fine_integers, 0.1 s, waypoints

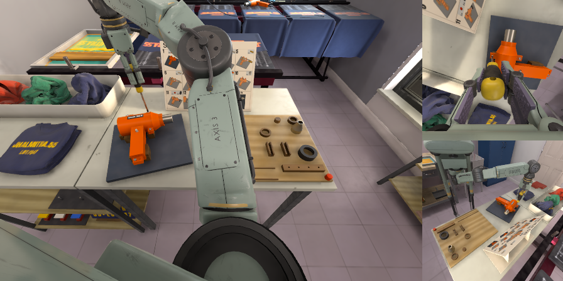R 650 461 238, 1 -2 -100, -74 -67 0, 30. Base. Head 20 50. Camera 228 26 536, 60 22 -77, 34 -94 0
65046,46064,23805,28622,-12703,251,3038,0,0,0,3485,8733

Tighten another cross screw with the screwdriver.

64981,46049,23511,26158,-17177,224,2152,-8,-13,-1,3600,8681
